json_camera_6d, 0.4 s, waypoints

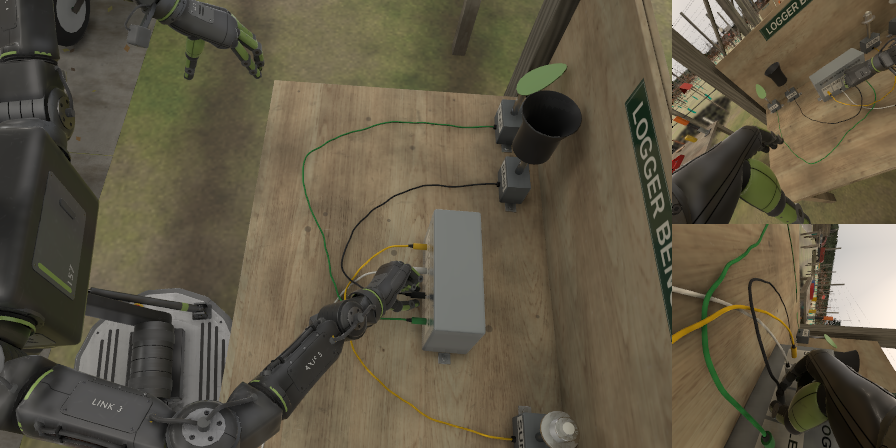R 155 136 1066, 75 34 57, 9 -90 42, 7, tips 18 30 123, 17 59 124, 7 45 63, -10 43 56, -22 42 51. L -196 -264 949, -1 45 89, -100 7 -5, 96, tips 15 12 123, 21 -106 124, 4 -106 125, -13 -107 122, -28 -104 102. Base. Camera 1074, 1 -45 -89
{"right": {"position": [0.155, 0.136, 1.066], "rotation": [-0.659, 0.268, 0.703, 0.086, -0.902, 0.424], "gripper": 0.007, "thumb": [0.018, 0.030, 0.123], "index": [0.017, 0.059, 0.124], "middle": [0.007, 0.045, 0.063], "ring": [-0.010, 0.043, 0.056], "little": [-0.022, 0.042, 0.051]}, "left": {"position": [-0.196, -0.264, 0.949], "rotation": [0.082, 0.888, -0.452, -0.997, 0.068, -0.047], "gripper": 0.096, "thumb": [0.015, 0.012, 0.123], "index": [0.021, -0.106, 0.124], "middle": [0.004, -0.106, 0.125], "ring": [-0.013, -0.107, 0.122], "little": [-0.028, -0.104, 0.102]}, "base": [0.000, 0.000, 0.000]}

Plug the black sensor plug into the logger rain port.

{"right": {"position": [0.151, 0.135, 1.064], "rotation": [-0.662, 0.267, 0.700, 0.086, -0.901, 0.426], "gripper": 0.010, "thumb": [0.016, 0.029, 0.124], "index": [0.016, 0.063, 0.125], "middle": [0.007, 0.045, 0.069], "ring": [-0.009, 0.040, 0.060], "little": [-0.022, 0.041, 0.054]}, "left": {"position": [-0.198, -0.264, 0.949], "rotation": [0.081, 0.888, -0.452, -0.997, 0.068, -0.045], "gripper": 0.096, "thumb": [0.015, 0.012, 0.123], "index": [0.021, -0.106, 0.124], "middle": [0.004, -0.106, 0.125], "ring": [-0.013, -0.107, 0.122], "little": [-0.028, -0.104, 0.102]}, "base": [-0.001, 0.000, 0.001]}
